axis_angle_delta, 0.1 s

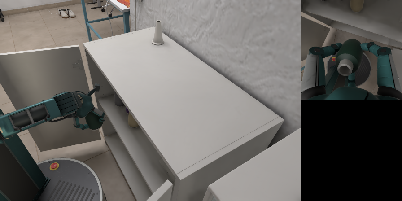R 190 259 636, 13 31 -94, 54 -82 -20, 55, tips 0 -36 151, 29 17 152, -33 19 152. Camera 570 -262 1287, -19 72 -67, 97 26 1

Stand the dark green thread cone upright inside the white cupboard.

position: 0.0 0.0 -2.1; gripper: 4.0; thumb: 0.1 1.6 -0.6; index: -1.8 -1.4 -0.8; middle: 2.0 -0.9 -0.6
